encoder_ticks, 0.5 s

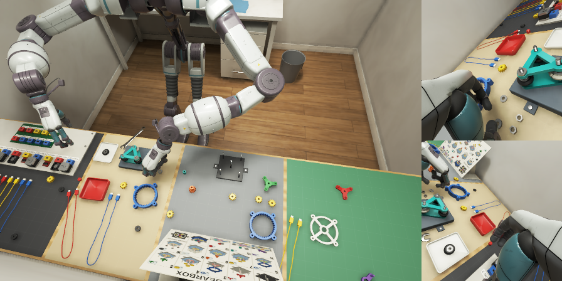R joints 60 70 -41 117 68 -60 12, 651 -333 173, 0 -1 -100, 88 47 -1, 84, tips 21 6 153, 30 110 154, 6 110 155. L joints 82 45 -81 107 43 -55 40, 701 77 36, 0 0 -100, -87 50 0, 12, tips 24 -34 133, 26 -79 136, 9 -55 84. Torso joints 486. Base. Camera 1069 439 984, -51 -13 -85, -18 98 -4
2733,2843,1581,3374,2819,1367,2188,84,21,6,153,30,110,154,6,110,155,2985,2557,1129,3269,2541,1427,2507,12,24,-34,133,26,-79,136,9,-55,84,486,0,0,2048

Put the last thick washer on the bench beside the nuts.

2733,2843,1581,3373,2819,1367,2188,84,21,6,153,30,110,154,6,111,155,3018,2508,1156,3320,2515,1293,2625,18,24,-31,133,26,-85,135,9,-54,92,485,0,0,2048
